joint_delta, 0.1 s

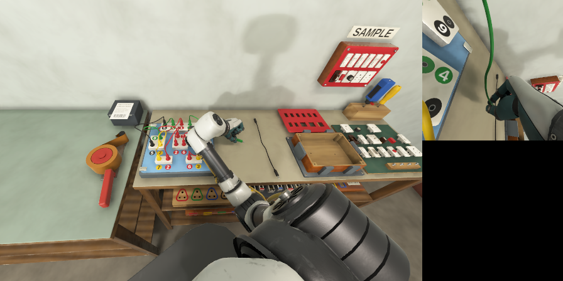R joints 14 15 110 -39 -108 28, 373 -435 57, -36 -36 -86, 58 -81 10, 0, tips 15 38 125, 17 52 126, 7 44 69, -10 41 61, -21 40 55. Torso joints 284. Base. Head -38 46. Camera 95 -53 578, 48 -42 -77, -61 -79 5

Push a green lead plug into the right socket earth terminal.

R494498493500510509500t501507498i501494499m500500500r500500500l500500500 B500500500
